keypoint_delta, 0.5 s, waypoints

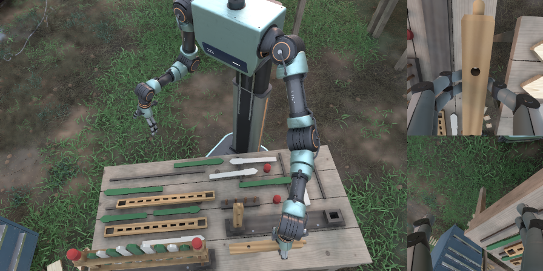R -402 1145 870, -23 97 -6, 76 14 -63, 126, tips 0 -75 146, 12 74 147, -12 74 147. L 206 1118 241, 0 100 -1, 7 -1 -100, 30, tips 0 23 145, 12 -24 146, -12 -24 147. Base. Camera 1323, -6 82 56, 100 8 0

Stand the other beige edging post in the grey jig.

R500499501500500499500500499 L534531561570455427591478392t500475489i500521493m500522492 B500500500
